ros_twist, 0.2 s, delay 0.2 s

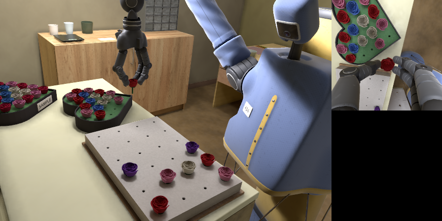R 591 -160 928, -2 0 -100, -90 -44 2, 28, tips 0 -26 176, 15 25 178, -15 25 178. Base. Camera 750 730 1256, -28 -85 -44, -96 28 8

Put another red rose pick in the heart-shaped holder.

twist: {linear: {x: 0.039, y: -0.108, z: -0.042}, angular: {x: -0.02, y: -0.01, z: -0.14}}
gripper: {position: 0.014}
thumb: {thumb_x: 0.000, thumb_y: 0.000, thumb_z: 0.000}
index: {index_x: 0.000, index_y: 0.000, index_z: 0.000}
middle: {middle_x: 0.000, middle_y: 0.000, middle_z: 0.000}
cmd_vel: {linear: {x: 0.000, y: 0.000}, angular: {z: 0.00}}
